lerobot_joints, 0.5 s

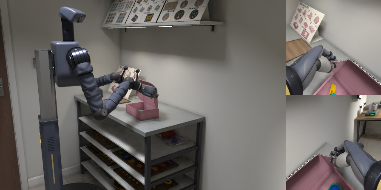R joints 12 13 -25 116 -19 -71 103, 587 -141 1034, 67 44 -60, 56 -83 1, 0, tips 13 40 124, 23 52 125, 1 54 125, -10 42 56, -22 42 51. L joints 30 26 -55 116 -20 -93 136, 565 119 1031, 73 -32 -60, -41 -91 0, 0, tips 14 -41 124, 23 -52 125, 6 -55 126, -10 -42 56, -22 -42 51. Torso joints 810. Base. Camera -214 -1735 1457, 40 89 -23, 91 -41 0
{"right_j1.pos": 12.2, "right_j2.pos": 12.9, "right_j3.pos": -25.0, "right_j4.pos": 115.8, "right_j5.pos": -19.2, "right_j6.pos": -71.1, "right_j7.pos": 103.2, "right_grip.pos": 0, "right_thumb_x.pos": 13.2, "right_thumb_y.pos": 40.5, "right_thumb_z.pos": 123.9, "right_index_x.pos": 23.2, "right_index_y.pos": 51.6, "right_index_z.pos": 125.4, "right_middle_x.pos": 1.1, "right_middle_y.pos": 53.7, "right_middle_z.pos": 125.3, "right_ring_x.pos": -10.1, "right_ring_y.pos": 42.3, "right_ring_z.pos": 56.2, "right_little_x.pos": -21.9, "right_little_y.pos": 41.7, "right_little_z.pos": 51.1, "left_j1.pos": 30.0, "left_j2.pos": 25.6, "left_j3.pos": -55.1, "left_j4.pos": 115.6, "left_j5.pos": -19.8, "left_j6.pos": -93.5, "left_j7.pos": 136.1, "left_grip.pos": 0, "left_thumb_x.pos": 14.0, "left_thumb_y.pos": -41.3, "left_thumb_z.pos": 123.6, "left_index_x.pos": 22.7, "left_index_y.pos": -52.4, "left_index_z.pos": 124.8, "left_middle_x.pos": 6.1, "left_middle_y.pos": -54.7, "left_middle_z.pos": 126.0, "left_ring_x.pos": -10.5, "left_ring_y.pos": -42.1, "left_ring_z.pos": 56.4, "left_little_x.pos": -21.9, "left_little_y.pos": -41.5, "left_little_z.pos": 50.9, "t1.pos": 809.6, "forward.pos": 0.0, "left.pos": 0.0, "turn_left.pos": 0.0}

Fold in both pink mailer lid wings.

{"right_j1.pos": 9.6, "right_j2.pos": 9.5, "right_j3.pos": -33.9, "right_j4.pos": 116.0, "right_j5.pos": -34.6, "right_j6.pos": -79.0, "right_j7.pos": 116.0, "right_grip.pos": 0, "right_thumb_x.pos": 19.1, "right_thumb_y.pos": 65.6, "right_thumb_z.pos": 112.8, "right_index_x.pos": 19.7, "right_index_y.pos": 37.8, "right_index_z.pos": 119.8, "right_middle_x.pos": 5.5, "right_middle_y.pos": 41.9, "right_middle_z.pos": 118.6, "right_ring_x.pos": -10.2, "right_ring_y.pos": 42.5, "right_ring_z.pos": 55.8, "right_little_x.pos": -21.5, "right_little_y.pos": 41.8, "right_little_z.pos": 51.3, "left_j1.pos": 25.0, "left_j2.pos": 14.5, "left_j3.pos": -56.9, "left_j4.pos": 111.4, "left_j5.pos": -33.7, "left_j6.pos": -102.4, "left_j7.pos": 138.6, "left_grip.pos": 0, "left_thumb_x.pos": 19.0, "left_thumb_y.pos": -64.2, "left_thumb_z.pos": 113.5, "left_index_x.pos": 20.7, "left_index_y.pos": -42.8, "left_index_z.pos": 120.3, "left_middle_x.pos": 4.9, "left_middle_y.pos": -39.0, "left_middle_z.pos": 117.3, "left_ring_x.pos": -10.5, "left_ring_y.pos": -43.1, "left_ring_z.pos": 55.5, "left_little_x.pos": -21.2, "left_little_y.pos": -40.8, "left_little_z.pos": 51.5, "t1.pos": 809.4, "forward.pos": 0.1, "left.pos": 0.0, "turn_left.pos": 0.0}
